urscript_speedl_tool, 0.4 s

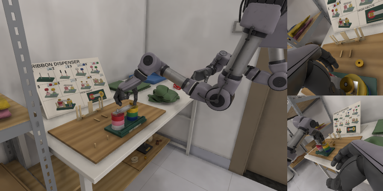R 323 262 911, -22 50 -84, -97 0 25, 29, tips 15 25 125, 22 69 126, 5 69 125, -13 70 122, -33 70 109. L -70 317 738, 0 100 0, 100 0 9, 51, tips 13 -11 125, 23 -77 126, 5 -77 125, -11 -40 66, -27 -37 60. Base. Camera 437, 1 35 94, 100 -3 0

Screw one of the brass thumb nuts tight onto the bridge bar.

speedl(in_tool([0.000, 0.000, 0.000, 0.00, 0.00, 0.00]), a=5) # right
rq_move(177) # right
set_thumb([0.000, 0.000, 0.000]) # right
set_index([0.000, 0.000, 0.000]) # right
set_middle([0.000, 0.000, 0.000]) # right
set_ring([0.000, 0.000, 0.000]) # right
set_little([0.000, 0.000, 0.000]) # right
speedl(in_tool([0.026, -0.033, 0.001, 0.00, 0.00, 0.00]), a=5) # left
rq_move(157) # left
set_thumb([0.003, -0.008, -0.002]) # left
set_index([0.000, 0.000, 0.000]) # left
set_middle([0.000, 0.000, 0.000]) # left
set_ring([0.000, 0.000, 0.000]) # left
set_little([0.000, 0.000, 0.000]) # left
set_base([0.000, 0.000, 0.000])
